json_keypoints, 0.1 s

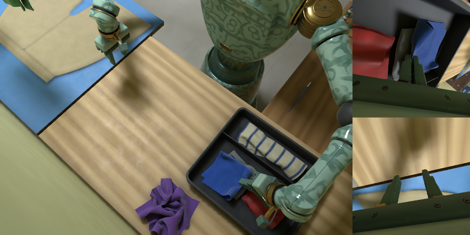R 521 -242 112, 0 2 -100, 100 -1 0, 44. L 577 373 43, -2 -58 -82, 0 -82 58, 3. Base. Camera 855 307 933, -32 -26 -91, -65 76 1
{"right": {"points": [520.7, -244.6, 231.6, 489.1, -241.9, 111.5, 553.4, -242.5, 111.8]}, "left": {"points": [579.1, 442.3, 140.4, 577.2, 363.3, 49.2, 577.1, 382.3, 35.8]}, "base": [0.0, 0.0, 0.000]}

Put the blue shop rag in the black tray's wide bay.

{"right": {"points": [520.8, -244.7, 231.6, 489.1, -242.1, 111.4, 553.5, -242.6, 111.7]}, "left": {"points": [578.7, 445.2, 137.8, 576.7, 365.8, 46.9, 576.7, 385.8, 32.8]}}
